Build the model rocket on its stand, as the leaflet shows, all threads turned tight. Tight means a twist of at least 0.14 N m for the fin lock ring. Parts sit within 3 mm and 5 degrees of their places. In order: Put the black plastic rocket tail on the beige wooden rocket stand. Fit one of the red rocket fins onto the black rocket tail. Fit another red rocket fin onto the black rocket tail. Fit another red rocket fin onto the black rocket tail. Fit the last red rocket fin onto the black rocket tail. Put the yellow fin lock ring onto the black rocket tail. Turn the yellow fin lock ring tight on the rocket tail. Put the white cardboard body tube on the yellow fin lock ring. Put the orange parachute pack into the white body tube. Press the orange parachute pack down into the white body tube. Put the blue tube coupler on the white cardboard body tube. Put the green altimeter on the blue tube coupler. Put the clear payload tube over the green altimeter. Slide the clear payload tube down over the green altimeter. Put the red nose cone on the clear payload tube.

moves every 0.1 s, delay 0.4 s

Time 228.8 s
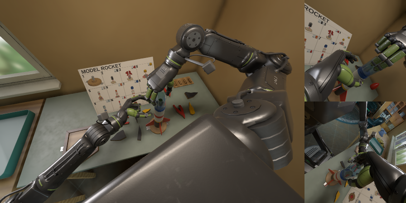C556 R508591315503600504418505444054t515512625i523582626m506580625r490541566l478539560e595563324 L496607315597519515516499401064t515493625i524414625m506415625r490460566l478461559e403609227

Ri500493500 L510501500t500493500i500504500m500504500r500500499
Rt500501500i500498500m500499500 Lt500501500i500498500m500498500r500500501
Rt501516498i500494498m500493498r500500499l501500499 Li500498500
Rt502529494i499489497m500487496r500500497l501500497
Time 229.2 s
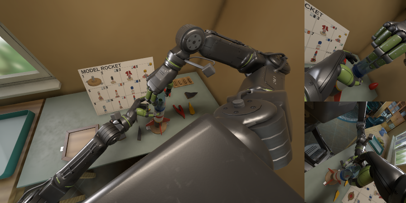C556 R507591315503600506418506444046t515515625i523576626m506576626r490541566l478539560e594563325 L505609316597519515516500401055t515489625i524418625m506418625r490460566l478461559e411615229

Rt503536490i498483496m500484495 L500499498
Ri498483496r500500497l501500497
Rt503535489i498481495m499482494r500500497
Rt503535490l500500498
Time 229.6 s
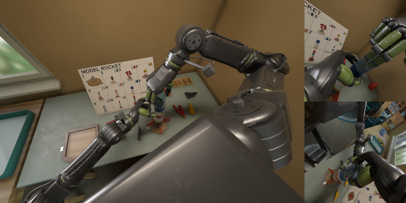C556 R507591315503600506418506444043t515515625i524574626m506574625r490541565l479539559e594564325 L507609317597519515516500401056t515489625i524417625m506417625r490460566l478461559e414616230

Rr500500497l500500498
hold
Rr500501497l500501498
hold
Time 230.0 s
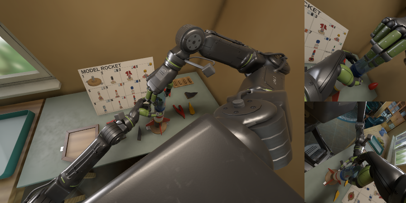C556 R507591315503600506418506444042t515517624i524574625m506574625r490541561l479539556e594564325 L507609316597519515516500401057t515489625i524417625m506416625r490460567l478461559e414616230

hold
Rr499501499l500501498
L499500499t500495500i500505500m500505500
L499502499
Rr500501499 L500502498i500505500m500505500
L500501498t500501500i500505500m500505500
Li500505500m500505500
